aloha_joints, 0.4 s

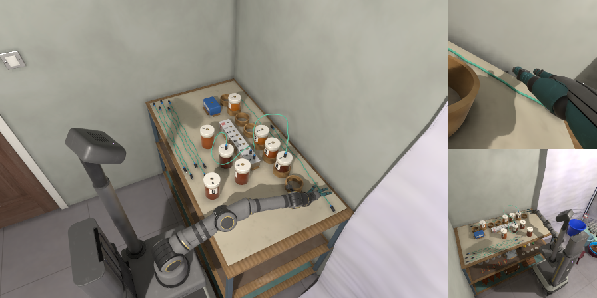R joints -7 68 -36 34 59 33 -12, 781 0 20, 31 23 -92, 94 -20 26, 41, tips 58 74 73, 29 123 78, 5 132 82. Torso joints 366. Base. Camera 59 -500 1187, 30 61 -73, 90 -43 0
[-0.129, 1.192, -0.635, 0.595, 1.036, 0.570, -0.203, 0.51, 0.058, 0.074, 0.073, 0.029, 0.123, 0.078, 0.005, 0.132, 0.082, 0.366, 0.000, 0.000, 0.000]

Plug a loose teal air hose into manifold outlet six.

[-0.123, 1.224, -0.581, 0.632, 1.064, 0.501, -0.276, 0.50, 0.059, 0.073, 0.073, 0.029, 0.123, 0.078, 0.004, 0.132, 0.082, 0.366, 0.000, 0.000, 0.000]
